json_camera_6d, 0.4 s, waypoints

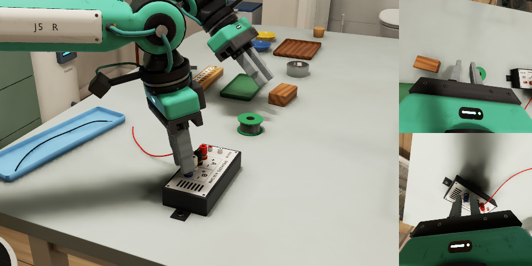R -23 41 711, 16 88 44, -36 -36 86, 19. L 126 -108 932, 62 79 4, -47 40 -79, 22. Camera 421, 0 -89 -46
{"right": {"position": [-0.023, 0.041, 0.711], "rotation": [-0.918, 0.300, -0.258, -0.360, -0.362, 0.860], "gripper": 0.019}, "left": {"position": [0.126, -0.108, 0.932], "rotation": [0.634, -0.470, -0.614, -0.466, 0.401, -0.789], "gripper": 0.022}}

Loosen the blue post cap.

{"right": {"position": [-0.023, 0.041, 0.711], "rotation": [-0.930, 0.287, -0.231, -0.330, -0.372, 0.867], "gripper": 0.009}, "left": {"position": [0.125, -0.109, 0.932], "rotation": [0.639, -0.469, -0.610, -0.461, 0.402, -0.791], "gripper": 0.022}}
